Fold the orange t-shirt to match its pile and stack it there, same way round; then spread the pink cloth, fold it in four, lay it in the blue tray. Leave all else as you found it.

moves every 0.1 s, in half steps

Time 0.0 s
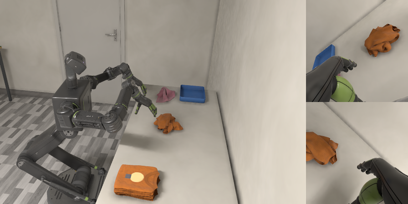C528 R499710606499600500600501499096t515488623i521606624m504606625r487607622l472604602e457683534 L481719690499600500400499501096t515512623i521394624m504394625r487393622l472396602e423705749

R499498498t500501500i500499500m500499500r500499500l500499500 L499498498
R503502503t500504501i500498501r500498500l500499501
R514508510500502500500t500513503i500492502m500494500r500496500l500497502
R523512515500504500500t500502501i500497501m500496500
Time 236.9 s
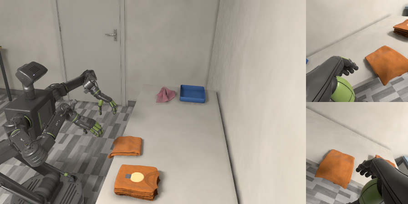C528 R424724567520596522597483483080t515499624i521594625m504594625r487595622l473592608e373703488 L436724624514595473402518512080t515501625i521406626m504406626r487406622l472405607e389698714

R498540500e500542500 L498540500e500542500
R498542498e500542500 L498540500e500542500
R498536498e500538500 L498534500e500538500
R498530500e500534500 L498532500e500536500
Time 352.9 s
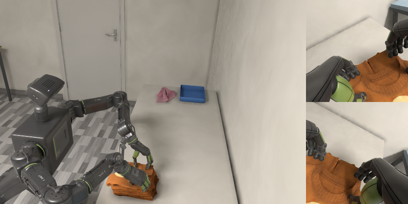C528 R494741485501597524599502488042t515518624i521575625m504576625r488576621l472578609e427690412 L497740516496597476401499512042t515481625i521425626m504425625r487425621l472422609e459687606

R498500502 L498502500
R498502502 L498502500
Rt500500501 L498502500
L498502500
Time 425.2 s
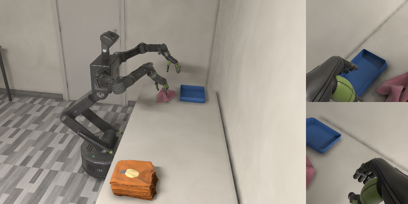C528 R527714703503598518600498490033t514523624i521571625m504571625r488571622l472574609e453679637 L555709788506599486410511543088t515504625i521404627m504398625r487399622l472400604e484682864

R490518556494494497500i500501500 L503518495503532495500t500499499m500505500
R488520558495494497500t501498500i500502500r500502500l500502500e530490524 L503520495503532494500t500497499i500501498m500505500r500505500l500504502
R488524558496494499500i500501500l500501500 L503524494503534494500t500497500m500505500r500504500
R490524556494494499500t500498500i500502500m500502500r500502500l500502500 L503526495503534494500t500497500i500496499m500501500r500502500
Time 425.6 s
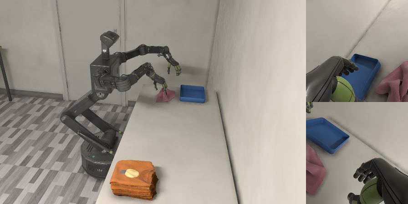C528 R525720717504599513600496495037t515521624i521573625m504573626r488574622l472575609e460677642 L556715787506599487427514567081t515501624i521406626m505405625r488405622l472404607e485686864

R491526554494494499500r500501500 L505526493505536493500t500489501i500498500m500504500r500503500l500502501
R491528552494494497500t500498500r500501500 L503528492505536493500t500495500i500506499m499505500r500505500l500504502
R492530547494494497500 L503528492503536494500t500497500i500509499r500505500l500504502
R492530546494494499500r500501500 L503530492501534494500t500498499i500508499m500505500r500505500l500504501e511518488
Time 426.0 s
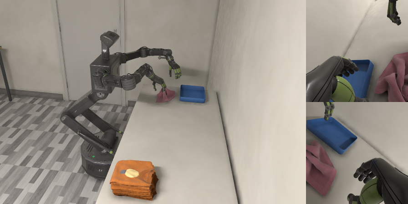C528 R524726728505600508600495500040t515519624i521574625m504574626r488575622l472577609e468678650 L557721786507599488448515584070t515495625i521411625m504409625r488410622l472408608e487691861

R494532543496496499500 L503532494501534494500m500505500r500505500l501504501e512518486
R493534539496496499500 L501534494499534494500t500496500i500505500m500505500r500505500l500504500e516524484
R495536535496496499500 L501536492499532494500t499495500i500505500m500505500r500505500l500501499e514526482
R496534531496496499500i500501500m500501500l500501500 L503534492499530494500t500495500i500505500m500505500r500505500l499499499
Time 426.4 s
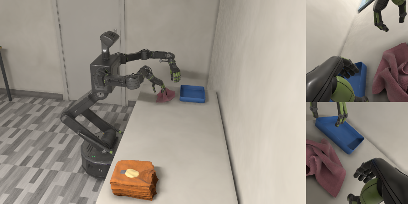C528 R523734736506600504600494504040t515519624i521574625m504574626r488575622l472577609e475680658 L558729784508599485471517594058t515490624i521417625m504416625r488417622l473417611e490696858

R496536527494496499500 L501534492499530496500t500496500i500505500m500505500r500505500l499498498
R495532525 L501534492501528496500t500496500i500505500m500505500r500505500l499503498
R495530521496498499500 L501530492501524496500t500498500i500501500m500501500
R496526517e513506520 L501526494499520496500t500492500i500503500m500502500
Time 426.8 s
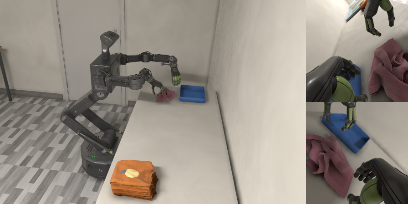C528 R522742742507600501600493506041t515519624i521575625m504575626r488575622l472578609e479684664 L559737783508598483491517598050t515486624i520421625m504420625r488422622l473420609e493701854

R497514508498498498500 L499514496500512498500t500498500i501501500m500502500
Lt500494500i500504500m500503500
Lt500502500i501500500
R498498498 Li500499500
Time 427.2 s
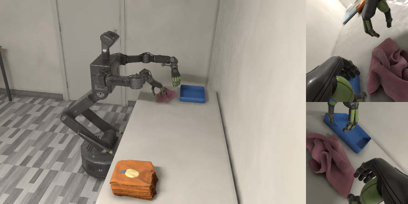C528 R522743742507600500600493507041t515519624i521575625m504575626r488575622l472578609e480683665 L559738782508598483495518598044t515482624i521424625m504423625r488422622l473420609e494702852

hold
hold
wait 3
R497500496 L498500498500504500500
R497504496 L497504496500510500500
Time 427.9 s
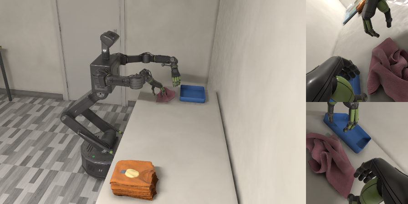C528 R522743742507600500600493507041t515519624i521575625m504575626r488575622l472578609e480684665 L559738783508598483496518598046t515484624i521422625m504423625r488422622l473420609e494702852

R498508498 L497506496500516500500i500501500
R498508498 L499508496502518500500
R498508498 L499510496502516502500
R498508498 L499510496502516502500
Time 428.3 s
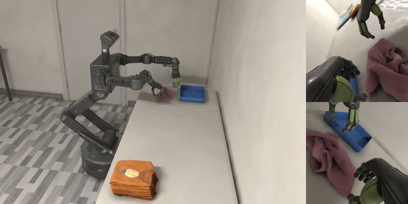C528 R522745742507600500600493507041t515519624i521575625m504575626r488575622l472578609e480685665 L559741782505598483508517598046t515484624i521423625m504423625r488422622l473420609e496703847

R496508499 L500508498502516500500
R496506499 L497508496502516500500t500499500r500501500l500501500
R498506498 L498508498500516500500
R498508498 L497508496500516500500
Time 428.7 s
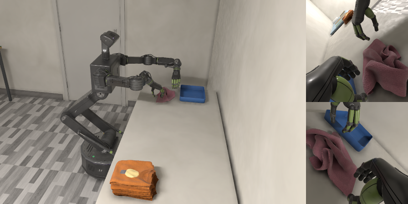C528 R522747742507600500600493507041t515519624i521575625m504575626r488575622l472578609e481686665 L559743782503599483518516597046t515483624i521423625m504423625r488423622l472421609e499704842

R498508498 L500510498502514500500
R498506498 L500510498502512500500
R498506498 L498508498502508500500
R498506500 L498508498502506500500
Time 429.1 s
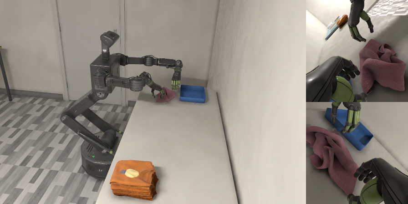C528 R522749742507600500600493507041t515519624i521575625m504575626r488575622l472578609e481688665 L560745781501599483528516595045t515483624i521423625m504423625r488423622l472421609e500704837

R498506500 L498508498500506500500
R498508498 L498508498
R500508498 L498508498
R498506498 L498508498
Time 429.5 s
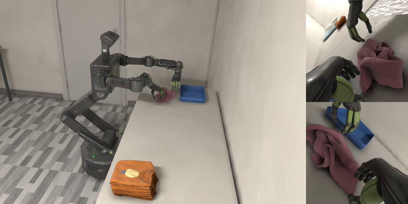C528 R522751742507600500600493507041t515519624i521575625m504575626r488575622l472578609e481689665 L560748781500599483531516594045t515483624i521423625m504423625r488423622l472421609e501705835

R498506500 L498508498
R498506498 L498508498
R498506498 L498510498
R498506498 L498510500
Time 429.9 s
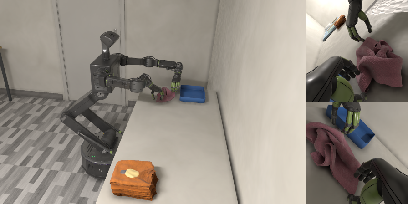C528 R522753742507600500600493507041t515519624i521575625m504575626r488575622l472578609e481690665 L560750781501599483531516594045t515483624i521423625m504423625r488423622l472421609e501706835

R498506500 L498508500
R498506500 L496508499
R498506498 L496508499
R498506498 L498508498
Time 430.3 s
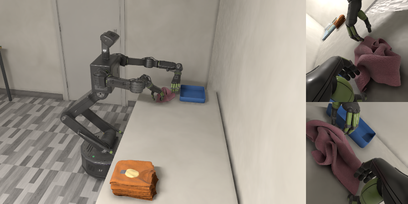C528 R522755742507600500600493507041t515519624i521575625m504575626r488575622l472578609e481691665 L559753781500599483531516594045t515483624i521423625m504423625r488423622l472421609e501708835

R500504498 L498508498
R500504500 L498508498e503496495
R498504500 L498506500
hold
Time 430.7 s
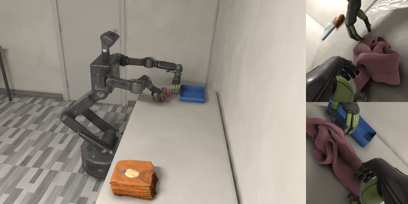C528 R522756742507600500600493507041t515519624i521575625m504575626r488575622l472578609e481692666 L560755781500599483531516594045t515483624i521423625m504423625r488423622l472421609e501708835

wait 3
L498498498
L497498496
hold
hold
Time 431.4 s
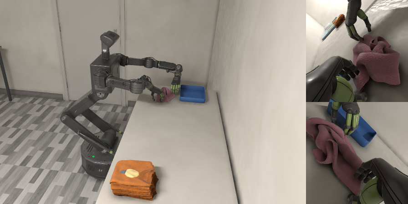C528 R522756742507600500600493507041t515519624i521575625m504575626r488575622l472578609e481692666 L560755781500599483531516594045t515483624i521423625m504423625r488423622l472421609e501708835

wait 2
R498500498 L496500499
R500504498 L498502498
L498504498
R498504500 L498504498
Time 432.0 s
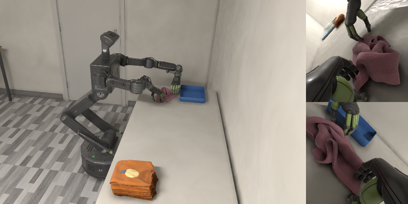C528 R522757742507600500600493507041t515519624i521575625m504575626r488575622l472578609e481693665 L560756781500599483531516594045t515483624i521423625m504423625r488423622l472421609e501708835

R498504500 L498504498
R498504498 L498502498
R498504498 L498504498
hold
Rt500499501 L498504498
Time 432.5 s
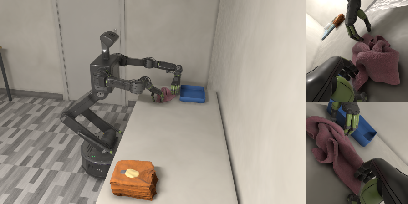C528 R522758742507600500600493507041t515519624i521575625m504575626r488575622l472578609e481693666 L560757781501599483531516594045t515483624i521423625m504423625r488423622l472421609e501708834

L498506498
R498506498t500500501i500499500m500498500r500499500 Lt500499500i500501500m500501500r500501500l500502500
R498506498t500503500i500498500r500494500l500494500 L498504498t500497500i500502500r500506500l500506500
R500504498t501508498i500495499m500497499l500493500 L497504496500500502500t500490499i500505500m500503500
Rt501514498i500493499m500496499r500495500 Lt501484498i500508499m500504499
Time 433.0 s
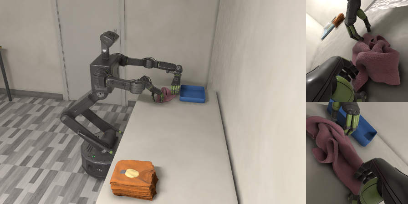C528 R522758742507600500600493507033t515523624i521572625m504573625r488570622l472572609e481693666 L560757780500599484531515594037t515478624i521427625m504425625r488428622l472426609e501708834

R502504500t501518496i499491498m500495499r500497500l500497500 L497502496t501481496i500510498m500506499r500503500l500502500
R500500500t501512497m500496499r500497500l500498500 L495500497t501488497m500506499r500504500l500504500
R498500500t501510497i500493499m500495499r500496500l500496500 L495498497t501490497i500507498m500506499r500505500l500505500
Rt500502500i500497500r500496500 L496500499t500498500i500503500m500504500r500505500l500505500
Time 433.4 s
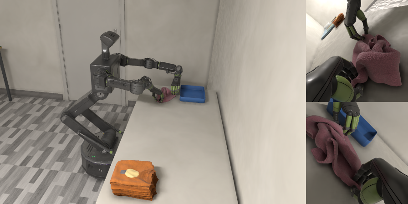C528 R523758742507600500600493507012t517538620i520564623m504568624r488567622l472569609e481694666 L559758780500599484531515594014t516462620i521436623m504432624r488432622l472430609e501709834

R500502498t499496502i500500501m500498501l501497500 Lt499503502i500501501r500504500l500504500
R500502498t499494503r500497500l501497500 L498502498t499506503i500498502r500503500l500503500
Rt499494502l500497500 L498504498t499505502i500499501r500503500l500503500
Rm500499501r500497500l500497500 L498506498t499505502m500501501r500503500l500503500
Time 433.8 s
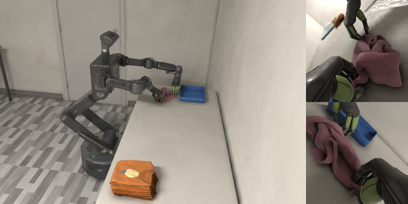C528 R523758742508600500599492507015t516534623i520563624m504566624r488563622l473565609e482694666 L559758780500599483531516594015t516464622i521436625m504434624r488437622l472435609e501709834

R500504498t500497501
Rt500497501i500502501r500499500 Lt499505501i500499500r500501500
Rt500496501m500501500r500503500l500503500 L498506498t499507501m500499500r500498500l500497500
R500504500t500494501i501503501r500506500l500505500 Lt499508502i500497501r500494500l500494500
R502504500t499496502i501502501m500500501r500504500l500504500 L498504498t499506502i500499501m500500501r500496500l500496500
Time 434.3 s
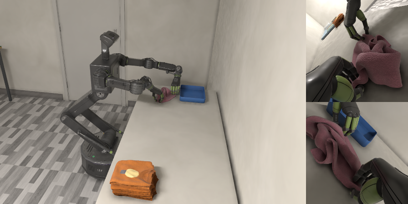C528 R523758742508600500599492507017t515532623i521564625m504565624r488564622l473566609e482694666 L559758779500599483531516594017t516466622i521435625m504434625r488436622l472434609e501709833

Ri500501501m500500501 L498504498t499503501m500501500r500503500l501503500
R500504498t500498501m500501501r500495500l500495500 Lt500498500i500504499m500503499l501505500
R502504498t500506498i500496499m500498499r500493500l500494500 L498506498t500491498i500507498m500505498r500505500l500505500
Rt501512497i500493498m500496499l500494500 L497504496t501486496i500509497m500505498
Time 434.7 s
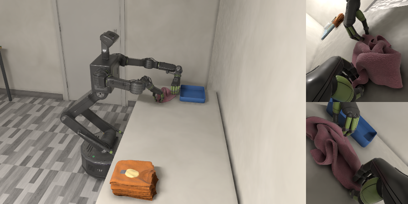C528 R524758742507600500599493507017t515532624i521564625m504564625r488561622l472563610e482694666 L559758779500599484531516594012t516464622i521438625m504436624r488439622l473437609e501709833

R502502498t502518494i500491497m500495498 Lt501487496i500507498m500504499
Ri500492498 L497500496t501491497i500505499m500504500r500501500l500502500
R498500500t501510496m500497499r500499500 Li499505499m500503500r500502500
R500502500 L495502497t501492497i499506498m500503499l500502500
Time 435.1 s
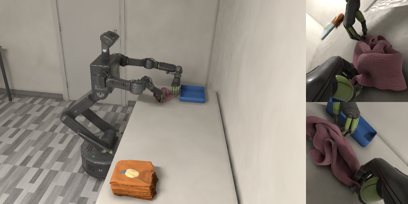C528 R524758742507600500599493507002t516542621i521559624m504560623r488559622l472560610e482694666 L559758778500599483531516594002t516458621i521441624m504440624r488441622l472439609e501709833

Ri499493498r500499500l500499500 Lt501491497m500504499r500502500l500502500
R502502500t501510497m500498500r500499500l500498500 L498502498i500506498
Ri499493498r500499500 L498504498i500507498
Rt501510496r500499500 Lt501491496r500501500
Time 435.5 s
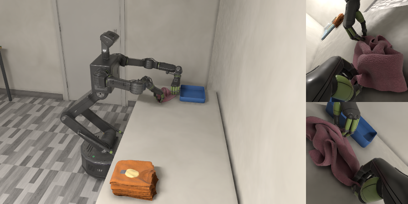C528 R525758742508600500599492507001t516543621i521559624m504559623r488557622l472559610e482694666 L559758778500599483531516594001t516457621i521441624m504441624r488443621l472441609e501710833

Rt501510496i500491498m501497500r500498500l500499500 Ll500501500
R500504498 Lt501490496m500503499
Ri500491497l500499500
R500504498t501512495i499491497m500497499r500498500l500498500 L498506498
L497504496i500508498
R502502500
Rm500497499 Lm501503499
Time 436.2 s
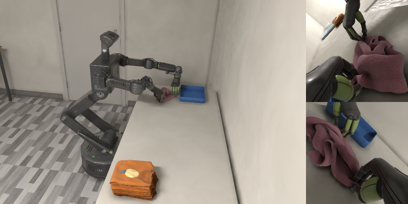C528 R525758742508600500599492507000t516542622i520558625m504557624r488554622l472556610e482694666 L559758778500599483531516594001t516458621i521442624m504442624r488444621l472442609e501710833

Lt501489496m501504499r500501500l501501500
R500504498t501513495
hold
Ri500491497
Rm500497499
Ri500490497
hold
Rl500499500
R500498498t501514495m500496499r500499500 L496500499
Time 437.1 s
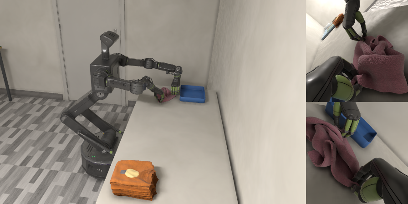C528 R525758742508600500599492507000t516542622i521558625m504557624r488554622l472556610e482694666 L559758777500599483531516594001t516458622i521442624m505442624r488445621l473443609e501710833

R497490496 L494492499
R497482496i499490496 L492484501t501488496i499509497
R499476496t501514494i499489496r500499500l500499500 L490476501l500501500
R497472494m501496498 L488470500m500504499r500501500
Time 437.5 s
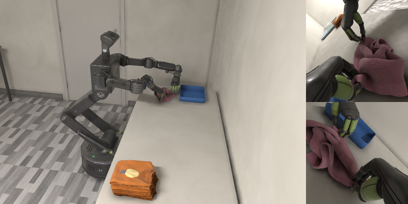C528 R526755741507600500600493507000t516543623i521558625m504556625r488553622l472555610e481692666 L557755778500599484531516594001t516457622i521441625m505442624r488445621l473444609e500709836

R497470494i500488496 L488470498t501488495
R499470494500492500500 L488470500i500510497m500505498l500501500
R499472492500482500500 L488470500r500501500
R498472488500476500500 L486470502i499511497
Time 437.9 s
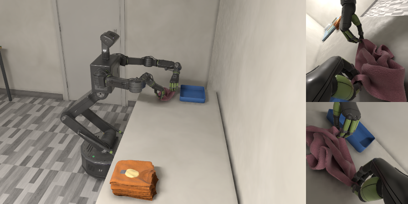C528 R526749740507600501599493515000t517543623i522558626m504556624r488552622l472554609e479689662 L555749778500599484531516594000t516457622i522441625m504443625r488446621l473445609e499707839

R498472486502476502500 L484472502
R500472486502478500500e480482474 L484474502t501487495
R502474486500478500500 L486476502m500505498r500501500l500501500
R500478486500480500500 L488478504i500511496
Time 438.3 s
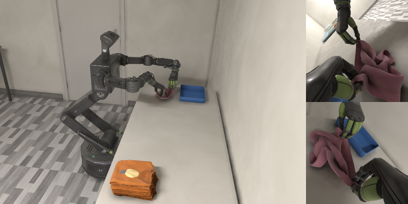C528 R526744738506600502595493530000t517543623i522558626m504556624r488552622l472554609e475685656 L552744778500599484531515594000t516458622i521441626m504443625r488447621l473445609e498705842

R500480488500482500500 L488480504
R499486490500488500500 L490486501t501486494
hold
L498496500
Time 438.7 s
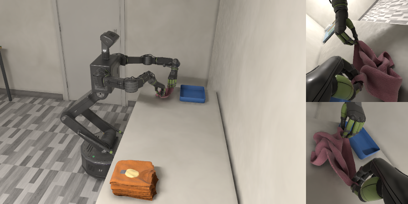C528 R526741736506600503592493539000t517543623i522558626m504556624r488552622l472554609e472684653 L551742779500599484531515594000t516458622i521441626m504443625r488448621l473446609e498704844

hold
hold
R498496498 L498496498
R497486492500496500500 L494486497500498500500
R496474484500492500500 L487474496500494500500e496488513
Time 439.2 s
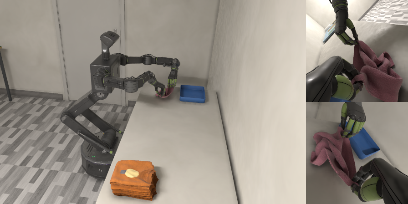C528 R526741735506600503592494539000t517543623i522558626m504556624r488552622l472554609e472684653 L551741779500599484530516594000t516458622i521441626m504443625r488448621l473446609e497704844

R495468480500488500500 L485468496500492500500e491482519
R493466479500488498500 L483464496500492500500
R495462477500488498500 L483462494500492500500
R495460477500486500500 L483460494500492500500
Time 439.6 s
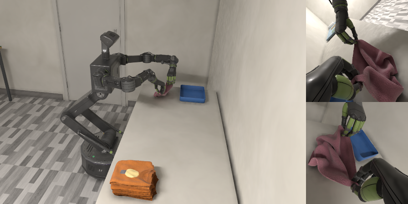C528 R525733731506600503588493548000t517543623i522558626m504556624r488552622l472554609e467681648 L548733778501599484524515596000t516458622i522441626m504443625r488448621l473446609e496700849

R493458477502486500500 L483458494500492500500
R492456475502486500500 L481456495500492500500
R492454475500484500500e475482483 L479454495500490500500
R493452477500484500500t500514494 L479452495502490500500
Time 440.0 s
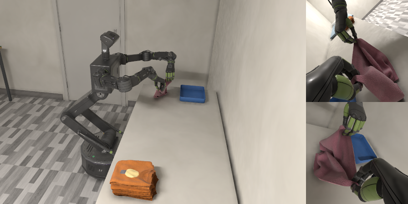C528 R524724725506600505581492557000t517543623i522558626m504556624r488552622l472554609e462678643 L544724777502599484518515597000t516458622i522441626m504443625r488448621l473446609e494697852

R491452479500484500500 L479450497502490502500
R491452477500482500500 L479448495500490502500
R491450479500482498500 L479448495500488500500e491472511
R493448481500484498500 L479448495500488500500
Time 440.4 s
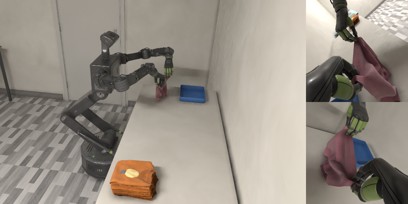C528 R523713721506600506573492568000t517543623i522558626m504556624r488552622l472554609e457677640 L540713776503599485509514598000t516457622i522442626m504443625r488448621l473446609e492691854

R492448483500484500500 L479448495500490500500
R492448483500484500500 L479448495500490500500
R492448485502486498500 L479446495500490502500
R490446487504488497500e492488497 L479446495498490502500
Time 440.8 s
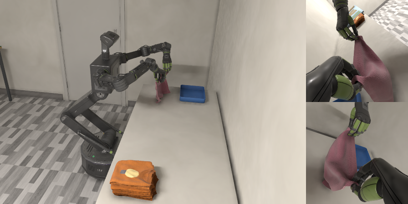C528 R521702717506600507565490576000t517543623i522558626m505556624r488552622l472554609e456675640 L536702774503599486501514599000t516457622i522442625m504443625r488447621l473446609e491686856

R490448487504490497500e492484499 L479448497498490500500
R490448487502492498500 L479448497498490500500
R490450487502490500500 L479450497498490502500m500506498
R490450489502490500500 L479450497498490502500
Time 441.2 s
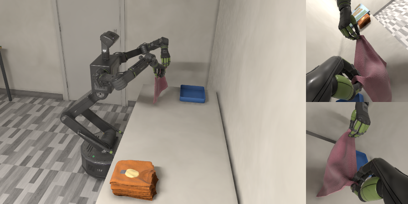C528 R520691715507599510558488580000t517543623i522558626m505556624r488552622l472554609e454673640 L532691773504599484494516599000t515457622i522442625m504442625r488447622l473446609e490681856

R491452491502492498500 L481450497498490502500e492472501
R491452491502492498500 L481452497498490500500i499511496
R489456493502492498500 L482454499498492500500
R491458495504492497500 L484458498500492502500
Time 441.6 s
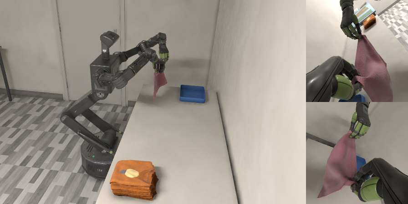C528 R518681713508599512553485584000t518543623i522558626m505556624r488552622l472554609e454670640 L528681772504599483487517598000t515457622i522442625m504442626r488447622l473446609e488676856

R493460495502492500500 L486460498500492502500
R491460495502492500500 L486462498498492500500
R492464497502494498500 L486464498498494500500
R492470497502494498500 L488468498500496500500
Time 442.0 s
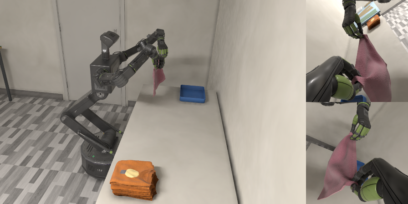C528 R517673712508599515548483586000t518543623i522558626m505556624r488552622l472554609e455668642 L525673772504598483481518597000t515457622i522442625m504442626r488447622l473446609e488672855

R496482499e499490504 L492480499500496500500
hold
R498496500
hold
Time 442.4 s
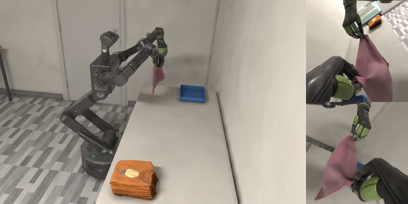C528 R517671712508598515546483587000t518543623i522558626m505556624r488552622l472554609e455667642 L524671771504598483480518596000t515457622i522442625m504442626r488447622l473446609e487671855

hold
hold
hold
hold
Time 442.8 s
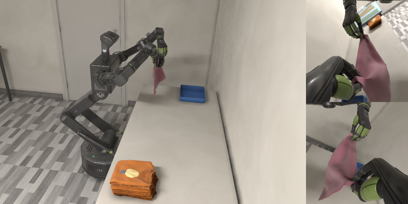C528 R516670712508598515546483587000t518543623i522558626m505556624r488552622l472554609e455667642 L524671772504598483480518596000t515457622i522442625m504442626r488447622l473446609e487671855

hold
hold
hold
hold
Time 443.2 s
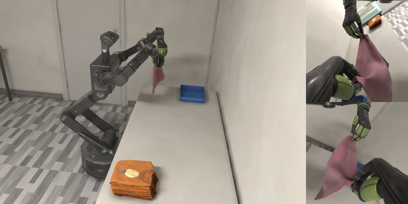C528 R517670712508598515546483587000t518543623i522558626m505556624r488552622l472554609e455667642 L524671772504598483480518596000t515457622i522442625m504442626r488447622l473446609e487671855

hold
hold
hold
hold
